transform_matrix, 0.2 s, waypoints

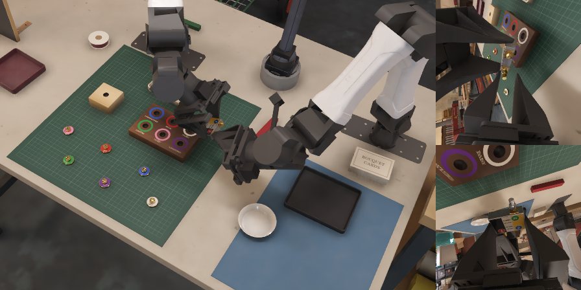R 303 -52 92, -9 68 -73, -99 2 14, 49. L 322 -12 94, 10 -87 -48, -12 47 -88, 25. Camera 930 248 963, -55 -24 -80, -46 89 5
right matrix: -0.109 -0.990 -0.093 0.303 -0.731 0.017 0.682 -0.052 -0.674 0.142 -0.725 0.092; gripper: 0.049
left matrix: -0.988 -0.121 0.100 0.322 -0.146 0.466 -0.873 -0.012 0.059 -0.877 -0.478 0.094; gripper: 0.025

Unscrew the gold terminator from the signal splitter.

right matrix: -0.109 -0.990 -0.095 0.303 -0.729 0.015 0.684 -0.051 -0.675 0.143 -0.723 0.092; gripper: 0.044
left matrix: -0.954 0.281 0.104 0.326 0.024 0.417 -0.909 -0.012 -0.298 -0.864 -0.405 0.095
